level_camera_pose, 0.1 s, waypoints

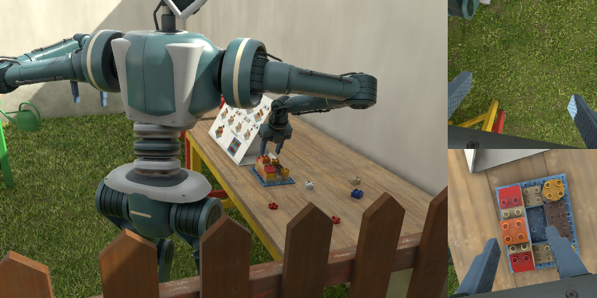R 184 539 1327, -10 93 34, 96 0 28, 53. L -485 370 1368, 0 100 0, -93 0 36, 110. Base. Camera 653, 1 37 93, 100 -2 0
R546635582490593534596500528053 L379593592500600500407500536110 B500500500

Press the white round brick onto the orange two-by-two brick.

R561637574493597522590496544056 B500500501
